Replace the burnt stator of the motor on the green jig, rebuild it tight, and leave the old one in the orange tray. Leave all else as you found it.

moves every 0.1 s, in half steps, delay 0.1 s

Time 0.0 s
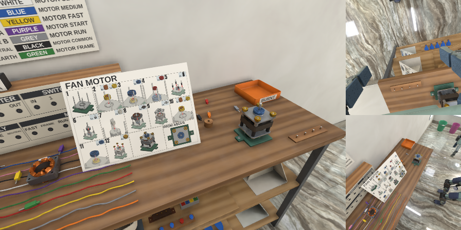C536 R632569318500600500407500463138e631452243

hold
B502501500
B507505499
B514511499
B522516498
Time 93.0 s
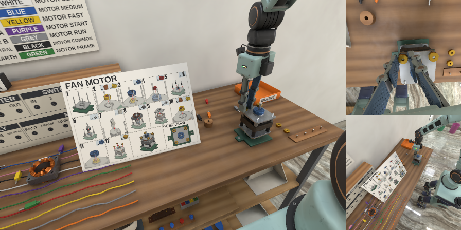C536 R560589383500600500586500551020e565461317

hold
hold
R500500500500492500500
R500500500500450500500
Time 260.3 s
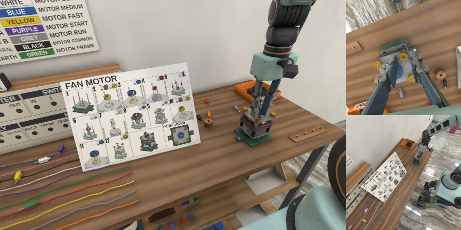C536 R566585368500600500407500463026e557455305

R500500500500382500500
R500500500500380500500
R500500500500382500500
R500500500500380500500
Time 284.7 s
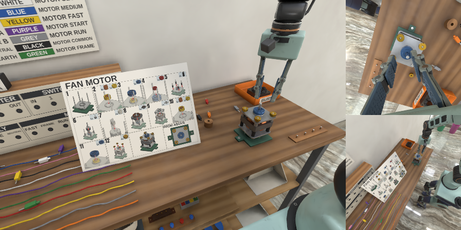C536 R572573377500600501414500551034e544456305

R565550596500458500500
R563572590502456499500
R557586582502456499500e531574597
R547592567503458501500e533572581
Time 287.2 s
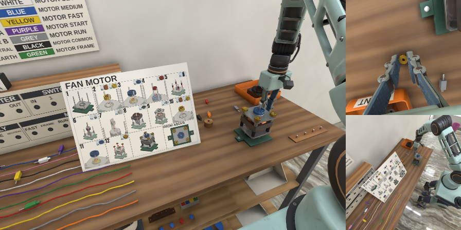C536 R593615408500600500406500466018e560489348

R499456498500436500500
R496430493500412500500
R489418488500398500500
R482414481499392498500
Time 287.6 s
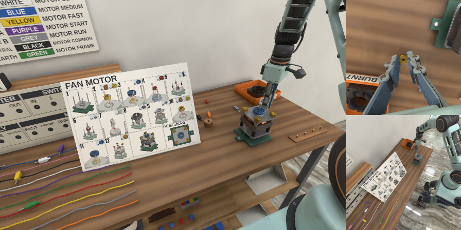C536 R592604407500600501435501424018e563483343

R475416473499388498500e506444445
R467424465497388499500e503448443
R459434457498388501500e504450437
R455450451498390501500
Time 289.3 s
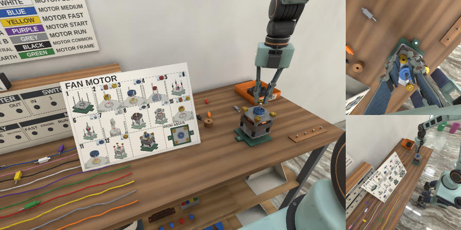C536 R575586389500600500594500465018e567463319

R500508500
hold
hold
hold
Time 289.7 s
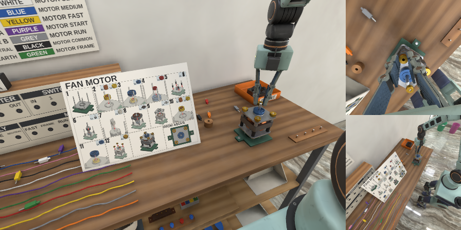C536 R575588389500600500594500465018e568463320

R500506500
R500510500502508499500
R500508500502550499500
R500502500500594500500
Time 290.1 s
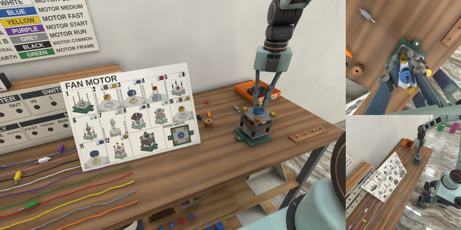C536 R575589389500600500591500458018e567463320

R500502500500614500500
R500502500500620500500
R500502500500622500500
R500502500500616500500e466502506
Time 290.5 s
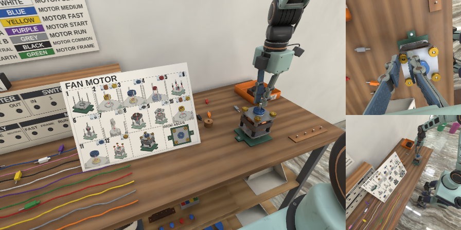C536 R575589389500600500528500404017e562463321

R500502500500618500500
R501502502500620500500
R501502502500618500500
R501502502502620499500
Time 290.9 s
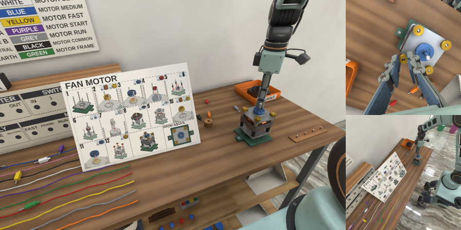C536 R575589389500600500442500418017e556464323

R501502502502618499500
R501502502502620499500
R501502502502620499500
R503502501500620500500e461510510
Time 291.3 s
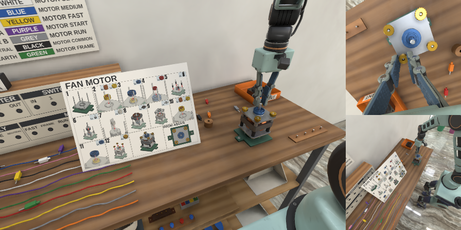C536 R575589389500600500400500495017e549465324

R503502501500616500500
R503502501502616499500
R502502499502620499500
R502502499500622500500
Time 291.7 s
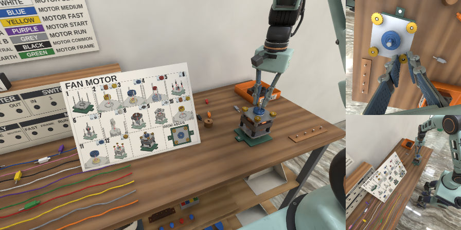C536 R575589389500600500433500574017e542467325

R502502499500618500500
R502502499500620500500e452524511
R502502499500618500500
R502502499500618500500
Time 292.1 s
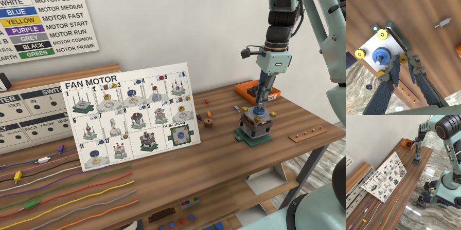C536 R575589389500600500517500599017e533471327

R500502500499618498500
R500502500499620498500
R500502500500620500500
R500502500500610500500
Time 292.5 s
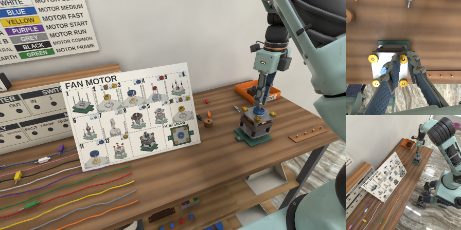C536 R575589389500600500587500549017e524477330

R500502500500572500500e470526508
R500502500500530500514
R500502500500506500508
hold
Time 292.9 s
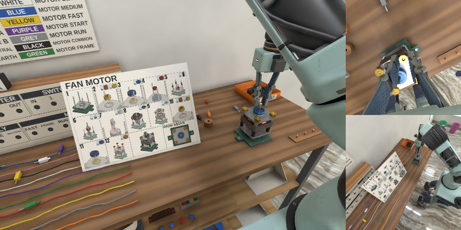C536 R575589389500600501600500506025e518482332

hold
R500498500
R500486500
R500474500499492498500
R500480500499450498500
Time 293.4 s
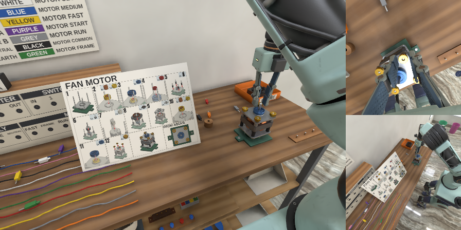C536 R575588389500600501600500506026e518482331

R500492500500406500500
R503498501500386500500
R500500500500384500500
R500500500500380500500
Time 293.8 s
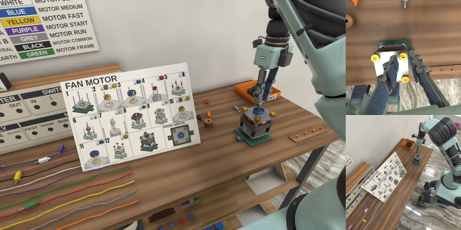C536 R575585389501600500580499560026e524475328

R500500500500380500500e538476489
R500500500499382498500
R500500500499380498500
R500500500500380500500
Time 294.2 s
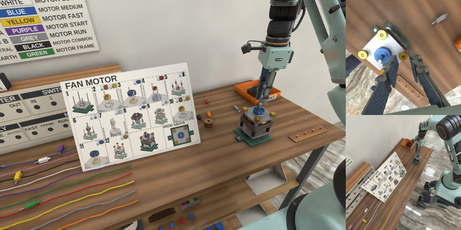C536 R575585389501600500502500600026e533470326

R500500500500380500500
R500500500498382501500
R500498500498380501500
R502500499500382500500
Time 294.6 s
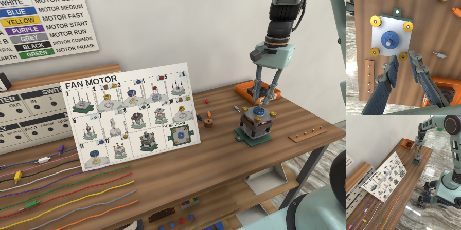C536 R575585389500600500423500564026e542466323

R500500500500382500500e524492493
R500500500500380500500
R500500500500380500500
R500500500500384500500
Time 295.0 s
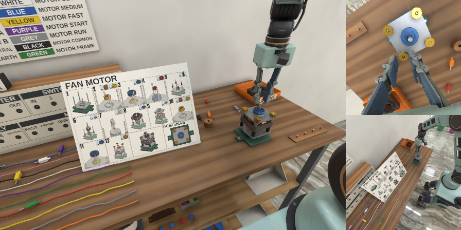C536 R575585389500600500405500468026e550464322

R500500500499380498500
R500500500499380498500
R500500500500380500500
R500500500500384500500
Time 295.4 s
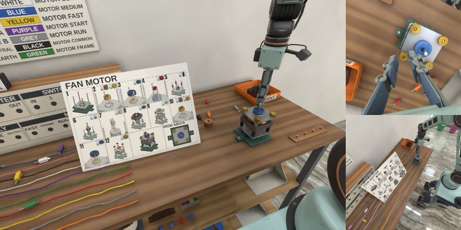C536 R575585389501600500465500406026e557463320

R500500500500380500500
R500504500500380500500
R500510500500382500500
R500518500500386500500e521506505
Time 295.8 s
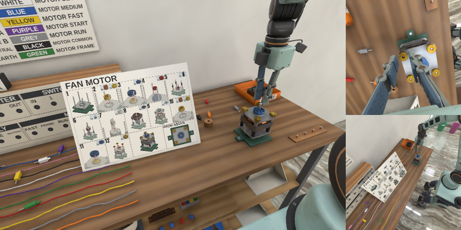C536 R575586389501600500543500410026e562462320

R500520500500398500483
R500512500500438500500
R500504500500478500500
hold
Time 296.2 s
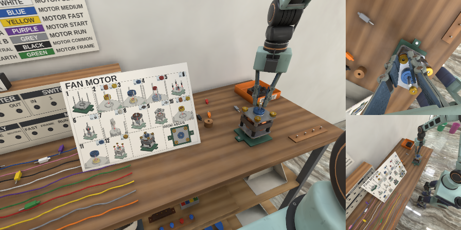C536 R575589389500600501591500459019e566463321

hold
hold
hold
hold
R500500500500550500500
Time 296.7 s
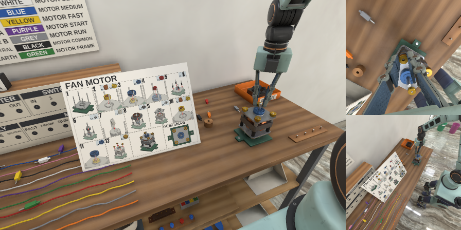C536 R575589389501600501592500461018e566463321

R500502500500600500500
R500502500500618500500
R500502500500620500500
R500500500501618502500
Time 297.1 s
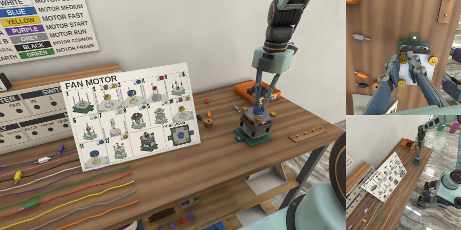C536 R575589389501600500554500416018e562464321

R500500500501618502500
R500500500500618500500e466502506
R500500500500618500500
R500500500500618500500
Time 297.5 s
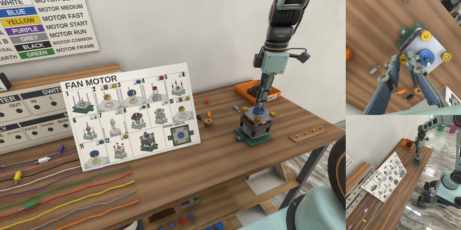C536 R575589389500600500467500405018e556464323

R500500500500618500500
R500500500500618500500
R501500502500618500500
R501500502500618500500e460512508
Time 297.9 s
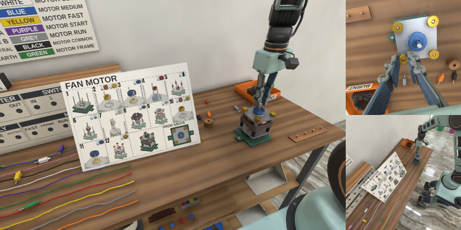C536 R575589388500600500406500466018e549465324

R501500502500620500500
R501500502500620500500
R501500502500618500500
R501500502502620499500
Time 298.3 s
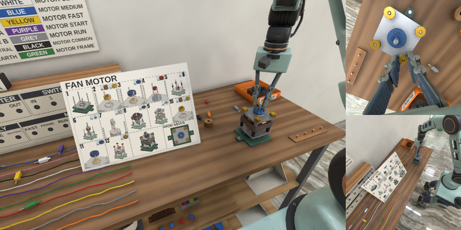C536 R575589389500600500415500552018e541468326

R501500502502618499500
R503500501502616499500e456522510
R503500501500620500500
R503500501500618500500
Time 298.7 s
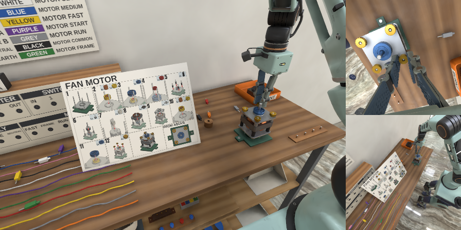C536 R575589389500600500489500599018e533471327

R503500501502620499500
R502500499502618499500
R502500499500618500500e454536514
R502500499499616498500
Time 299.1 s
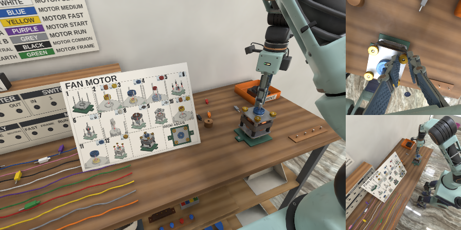C536 R575589389500600501570500571018e524477330

R502500499499604498515
R502500499500564500507
hold
R500502500499504498500
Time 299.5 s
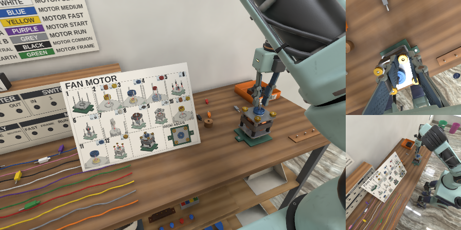C536 R575589389500600501600500506026e517483332

R499498498499500498500
R499486498
R500474500500490500500
R500480500500450500500
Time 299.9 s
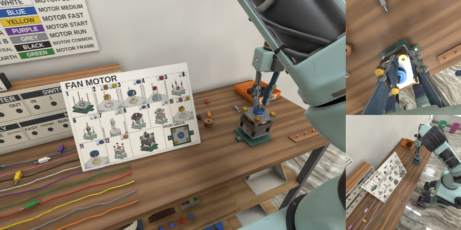C536 R575588389501600500600499506026e517483332

R500492500500406500500
R500500500500386500500
R500500500500382500500e537470490
R500500500499382498500
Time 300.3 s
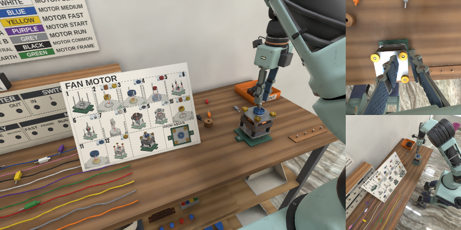C536 R575585389500600501579499561026e523476328

R500500500499380498500
R500500500500380500500
R500498500500382500500
R500498500500382500500
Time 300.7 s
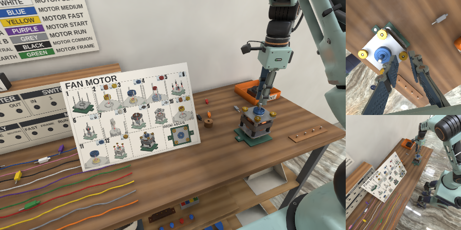C536 R575585389501600501501499600026e532470326

R500500500500380500500
R500500500499380498500e533488492
R500500500499382498500
R498500501498380501500
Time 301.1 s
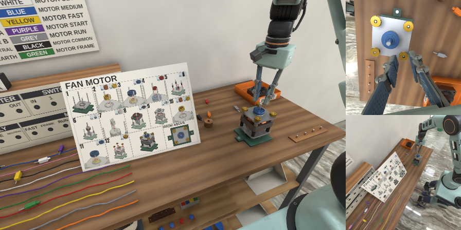C536 R575585389501600501423500564026e540466324

R500500500498382501500
R501500502500380500500
R500500500500384500500
R500500500500382500500e524494493
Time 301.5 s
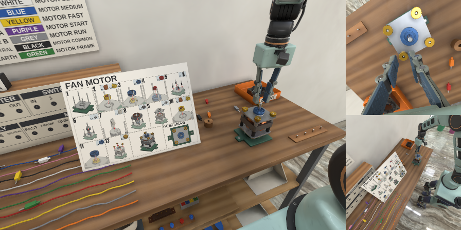C536 R575585389500600500402501479026e548464322

R500500500500382500500
R499500498500382500500
R502498499500380500500
R500500500499380498500
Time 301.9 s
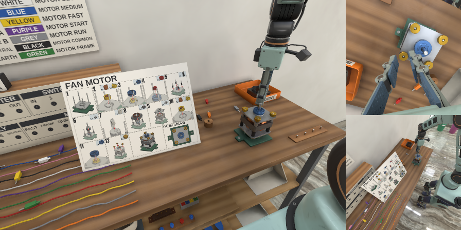C536 R575585389500600500455500411026e554463321

R500502500499382498500
R500506500500382500500
R500510500500384500500
R500516500500384500500
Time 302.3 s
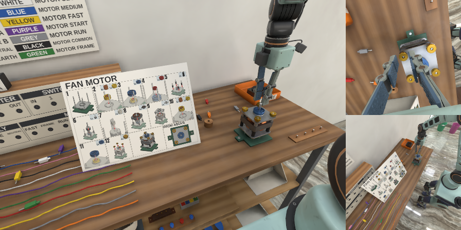C536 R575586389501600500542500409026e560462320

R500520500500394500483e520506508
R500514500500436500500
R498506501500478500500
hold
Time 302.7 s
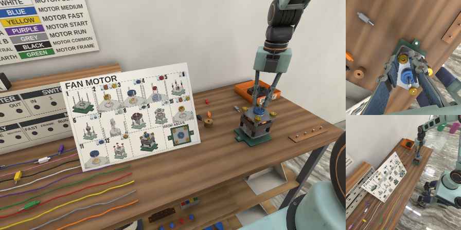C536 R575589389501600501591500459020e564463321

hold
hold
R500500500500500500500
hold
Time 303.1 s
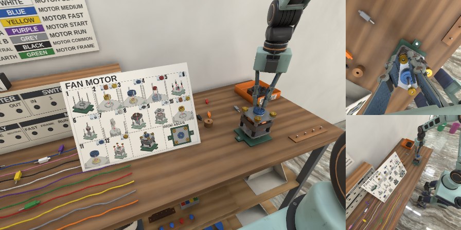C536 R575589389501600501592500460019e565463321

hold
R500500500500550500500
R500500500500600500500
R500500500501618502500
R500500500501620502500
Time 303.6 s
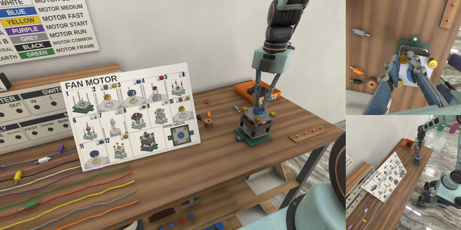C536 R575589389501600500563500422019e562464322

R500500500500618500500
R500500500500618500500
R500500500500620500500
R500500500500618500500e463504506
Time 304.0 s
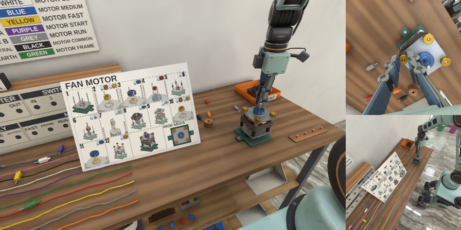C536 R575589389500600500480500402019e557464323

R500500500502620499500
R500500500502618499500
R500500500502620499500
R501500502502620499500
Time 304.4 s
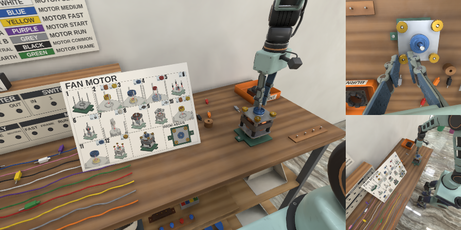C536 R575589388500600500411500455019e549465324

R501500502500620500500
R501500502500620500500e460514508
R501500502502620499500
R501500502502620499500
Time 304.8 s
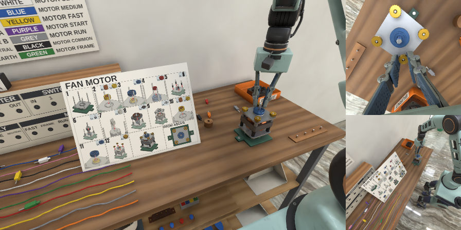C536 R575589388500600500410500543019e542467326

R501500502502618499500
R501500502500620500500e456520510
R503500501502620499500
R503500501502620499500
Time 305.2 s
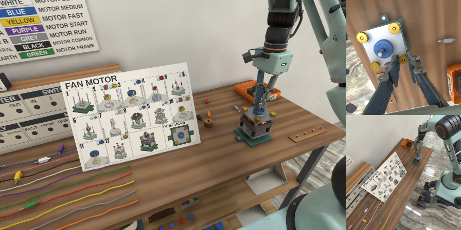C536 R575589389500600500477500597019e533471328

R503500501502620499500
R503500501502620499500e455532511
R502500499502618499500
R502500499502620499500
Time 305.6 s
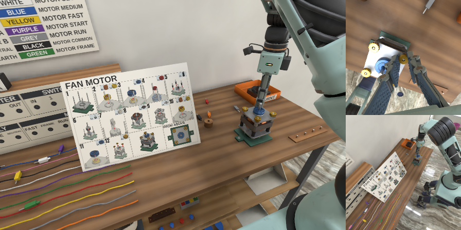C536 R575589389500600500562500578019e524477330

R502500499500614500500
R502500499500602500514e463536513
R502500499499564498507
R500500500499522498500
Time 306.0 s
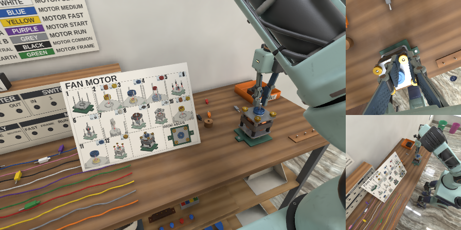C536 R575589389500600501599500510021e516484333

R500502500500504500500
R500498500
R499484498
R499472498500490500500
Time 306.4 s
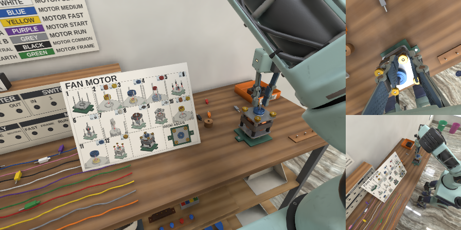C536 R575588389500600501600499506026e515485332

R499480498500450500500
R500494500499406498500
R501500502499386498500
R500498500500384500500
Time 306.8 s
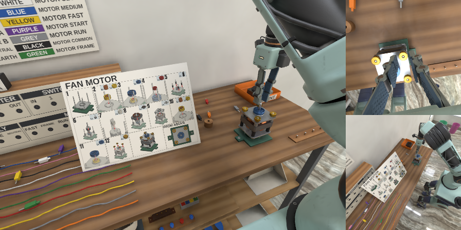C536 R575585389501600500586499551026e518480330

R500498500500380500500e540468488
R500500500500380500500
R500500500499380498500
R502500499499380498500
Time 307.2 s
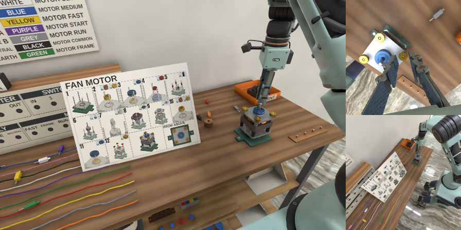C536 R575585389501600501513499599026e527473327

R500500500498380501500
R500500500498384501500
R500498500500382500500e534486489
R500498500500382500500
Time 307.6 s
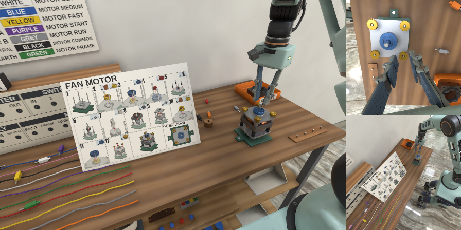C536 R575585389500600500431500572026e537468325

R500500500500380500500
R501500502500382500500
R500500500499380498500
R499500498499382498500
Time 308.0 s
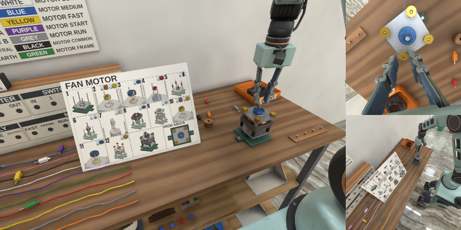C536 R575585389500600500400500491026e545465323

R500500500500380500500
R500500500500382500500
R500500500500380500500e524496496
R500500500500382500500
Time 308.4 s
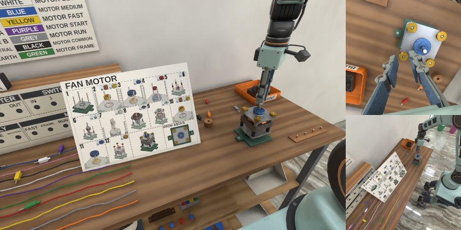C536 R575585389501600501445501416026e552463321

R500500500500380500500
R500500500499380498500
R500506500499382498500
R498512501500380500500
